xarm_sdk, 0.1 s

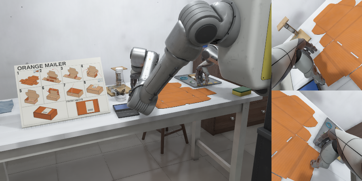R 685 -208 802, -14 0 -99, 99 4 -14, 56, tips 13 17 134, 25 88 135, 6 90 135, -11 92 131. L 665 219 807, -21 3 -98, -97 13 21, 101, tips 9 7 134, 25 -109 135, 6 -110 135, -11 -111 131. Base. Camera -555 670 1263, 89 -31 -32, -34 -94 -3
right.set_servo_cartesian([685.1, -208.2, 801.7, -172.1, -0.2, 92.6])
right.set_gripper_position(460)
right.move_thumb(13.1, 16.8, 133.8)
right.move_index(24.7, 87.7, 135.3)
right.move_middle(6.4, 90.5, 134.8)
right.move_ring(-11.2, 92.0, 131.3)
left.set_servo_cartesian([665.1, 219.1, 807.0, 168.0, -0.1, -97.6])
left.set_gripper_position(828)
left.move_thumb(9.1, 7.4, 133.7)
left.move_index(24.8, -109.4, 135.3)
left.move_middle(6.4, -110.3, 135.3)
left.move_ring(-11.3, -110.9, 131.3)
base.move(0.0, 0.0, 0.0)

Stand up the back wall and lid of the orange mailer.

right.set_servo_cartesian([687.0, -207.4, 797.7, -173.0, -0.2, 92.5])
right.set_gripper_position(526)
right.move_thumb(11.8, 10.3, 134.0)
right.move_index(24.7, 90.8, 135.2)
right.move_middle(6.4, 91.1, 135.3)
right.move_ring(-11.3, 91.8, 131.3)
left.set_servo_cartesian([667.4, 219.5, 803.3, 169.1, 0.0, -97.6])
left.set_gripper_position(833)
left.move_thumb(8.8, 7.6, 133.1)
left.move_middle(6.5, -110.2, 135.3)
left.move_ring(-11.3, -111.0, 131.2)
